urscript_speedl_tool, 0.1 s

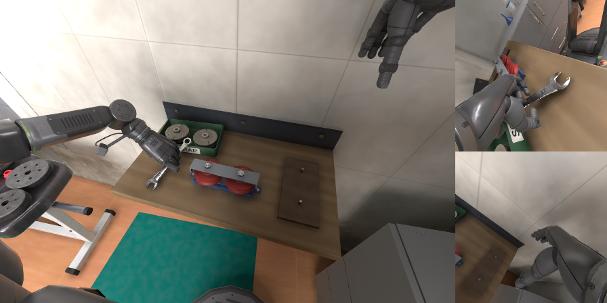R 249 151 342, 0 100 0, 24 0 97, 96, tips 15 -12 123, 21 106 124, 4 106 125, -13 107 122, -28 104 102. L -204 522 419, 14 97 20, -82 0 57, 18, tips 17 -24 106, 17 -70 108, 7 -43 75, -10 -40 66, -22 -39 59. Base. Head 14 46. Camera 1415, -1 73 68, 100 2 0

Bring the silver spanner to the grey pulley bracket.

speedl(in_tool([0.000, 0.000, 0.000, 0.00, 0.00, 0.00]), a=5) # right
rq_move(0) # right
set_thumb([0.000, 0.000, 0.000]) # right
set_index([0.000, 0.000, 0.000]) # right
set_middle([0.000, 0.000, 0.000]) # right
set_ring([0.000, 0.000, 0.000]) # right
set_little([0.000, 0.000, 0.000]) # right
speedl(in_tool([0.000, 0.000, 0.000, 0.00, 0.00, 0.00]), a=5) # left
rq_move(211) # left
set_thumb([0.005, -0.025, 0.000]) # left
set_index([0.002, 0.030, 0.003]) # left
set_middle([0.000, 0.000, 0.000]) # left
set_ring([0.000, 0.000, 0.000]) # left
set_little([0.000, 0.000, 0.000]) # left
set_base([0.000, 0.000, 0.00])
set_head([0.00, 0.00])
